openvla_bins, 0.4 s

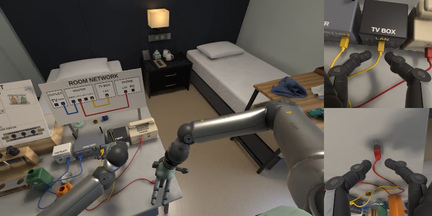R -21 321 697, -34 70 63, 2 67 -74, 21, tips 0 -20 144, 23 102 129, 0 19 147, -23 103 129. L -224 190 761, -28 8 96, 93 -24 29, 21, tips 0 20 145, 23 -103 129, 0 -18 146, -23 -102 129. Base. Camera 1540, 0 -74 -68

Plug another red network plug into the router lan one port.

128 129 129 127 129 128 43 128 128 128 128 128 128 128 128 128 128 128 128 128 128 128 128 128 128 43 128 128 128 128 128 128 128 128 128 128 128 128 128 128 128
